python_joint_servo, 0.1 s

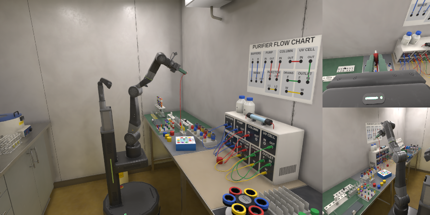R joints 33 15 17 27 94 -17, 490 -234 593, 85 -2 -53, -2 -100 0, 13. Torso joints 306. Base. Camera -127 -1663 683, 27 94 -23, 96 -29 -4
arm.servo_j([0.582, 0.270, 0.299, 0.465, 1.634, -0.291])
arm.gripper.move(0.013)
torso.move(0.306)
base.move(0.000, 0.000, 0.000)

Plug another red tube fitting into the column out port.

arm.servo_j([0.584, 0.271, 0.297, 0.466, 1.635, -0.292])
arm.gripper.move(0.000)
base.move(0.000, -0.005, 0.000)
